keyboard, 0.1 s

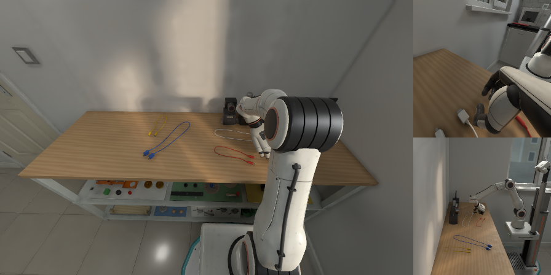R 356 591 485, 43 89 17, 28 5 -96, 12, tips 25 43 155, 25 91 156, 9 62 105, -14 57 94, -31 56 85. Base. Camera 614, 0 71 71, 100 0 0

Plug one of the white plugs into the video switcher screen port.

> d4 w14 x1
